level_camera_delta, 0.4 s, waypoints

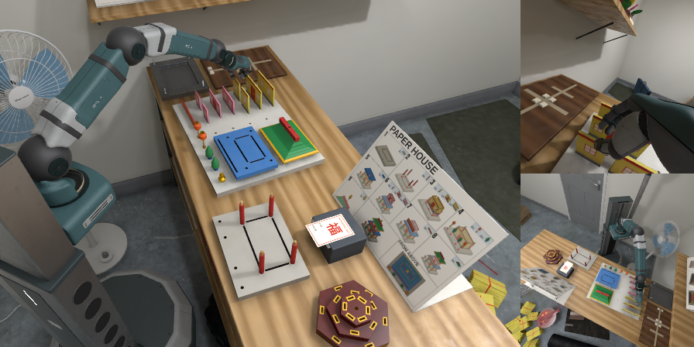R -80 795 1308, -16 90 40, 91 -3 42, 15, tips 15 32 124, 24 62 125, 7 62 125. Base. Camera 928, 1 72 70, 100 -1 0

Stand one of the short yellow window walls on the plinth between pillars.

R497572499500500500499t500501500i500500500m500500500 B500500500
